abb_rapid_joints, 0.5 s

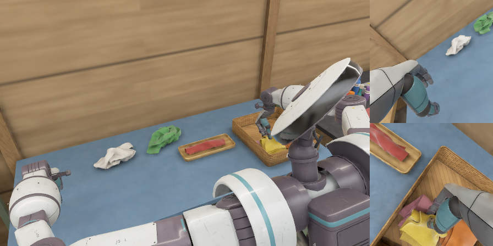R joints 103 47 -95 63 90 -77 16, 784 -428 874, -61 0 -79, 79 0 -61, 3, tips 16 37 153, 30 59 154, 5 62 155. L joints 73 80 -55 80 85 -48 -1, 716 701 972, 1 0 -100, -100 0 -1, 59, tips 21 -18 153, 30 -98 155, 6 -98 155. Torso joints 484. Base. Camera -343 499 1898, 78 -29 -55, -38 -93 -4
T_ROB_R: MoveAbsJ [102.8,47.0,-95.0,63.3,89.7,-76.6,16.4], vmax, fine, tool0;
T_ROB_R: g_MoveTo 3.1;
T_ROB_R: Set_thumb [15.8,37.4,153.3];
T_ROB_R: Set_index [29.9,59.2,153.7];
T_ROB_R: Set_middle [5.2,62.5,154.8];
T_ROB_L: MoveAbsJ [73.2,79.8,-54.8,80.5,85.2,-48.0,-1.4], vmax, fine, tool0;
T_ROB_L: g_MoveTo 59.4;
T_ROB_L: Set_thumb [21.3,-18.3,153.3];
T_ROB_L: Set_index [29.8,-97.9,154.6];
T_ROB_L: Set_middle [5.9,-98.2,154.8];
Set_torso [483.5];
Set_base [0.0,0.0,0.0];

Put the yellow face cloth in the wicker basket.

T_ROB_R: MoveAbsJ [102.6,47.6,-94.5,63.9,89.2,-75.1,16.5], vmax, fine, tool0;
T_ROB_R: g_MoveTo 29.1;
T_ROB_R: Set_thumb [21.4,29.7,153.2];
T_ROB_R: Set_index [29.4,84.9,155.1];
T_ROB_R: Set_middle [6.1,87.2,155.7];
T_ROB_L: g_MoveTo 59.7;
T_ROB_L: Set_thumb [21.4,-18.0,153.3];
T_ROB_L: Set_index [29.8,-98.1,154.6];
T_ROB_L: Set_middle [5.9,-97.9,154.8];
